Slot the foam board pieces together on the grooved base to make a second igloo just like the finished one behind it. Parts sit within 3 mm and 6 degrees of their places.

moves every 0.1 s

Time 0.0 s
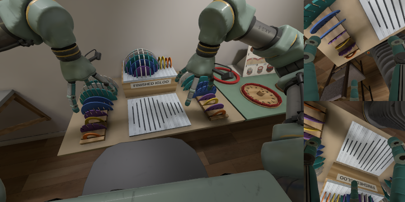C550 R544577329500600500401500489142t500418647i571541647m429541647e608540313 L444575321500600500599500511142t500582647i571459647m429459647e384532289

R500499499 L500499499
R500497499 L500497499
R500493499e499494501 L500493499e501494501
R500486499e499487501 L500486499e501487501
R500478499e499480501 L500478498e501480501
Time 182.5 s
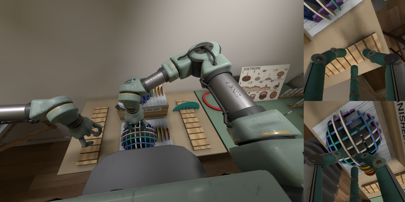C550 R481631316500600500579501561031t500470646i509505647m474515646e545545330 L426632301501600500511500401040t500528647i524486647m476486647e367551270

R501503499
R501511499
R501517500
R502517499
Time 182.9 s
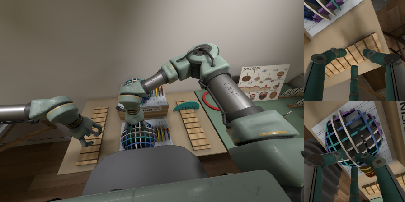C550 R481634316500600500579501561031t500470646i509505647m474515646e545547330 L426632301501600500511500401040t500528647i524486647m476486647e367551270

R502512499
R501505499501500500500
R501504499
R500506498
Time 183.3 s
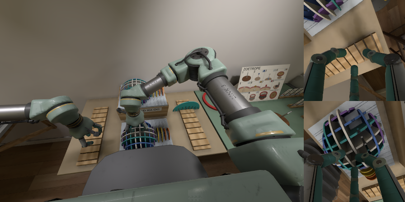C550 R481637316500600500579500561031t500470646i509505647m474515646e544550330 L426632301501600500511500401040t500528647i524486647m476486647e367551270

R500507497
hold
R501498499
R502491499
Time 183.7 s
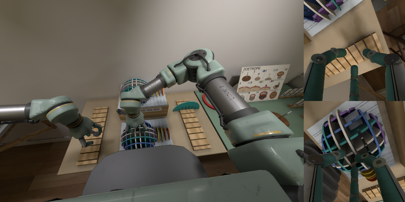C549 R481639316500600500579500561030t500470646i508505646m474515646e544551330 L426632301501600500511500401040t500528647i524486647m476486647e367551270

R502481499
R501470499
R501470499
R501479499
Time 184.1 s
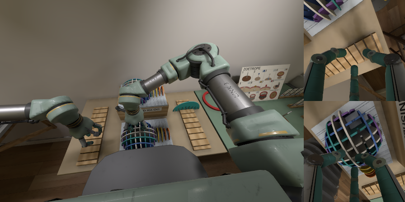C550 R481632316500600500580500561031t500470646i508505646m474515646e545546330 L426632301501600500511500401040t500528647i524486647m476486647e367551270

hold
hold
hold
hold
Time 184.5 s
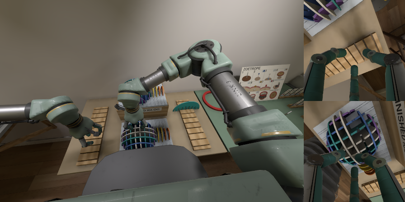C550 R481630316500600500579500561031t500470646i508505646m474515646e545544330 L426632301501600500511500401040t500528647i524486647m476486647e367551270

R512500505
R524501513
R542503524
R555504533
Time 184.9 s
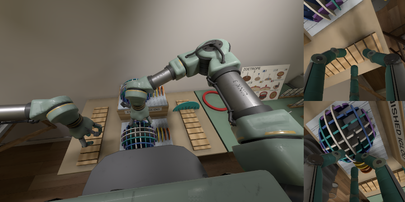C549 R490630321500600500579500561031t500470646i508505646m474515646e552544330 L426632301501600500511500401040t500528647i524486647m476486647e367551270

R565506539
R569506542
R570506542500501499500
R571506543
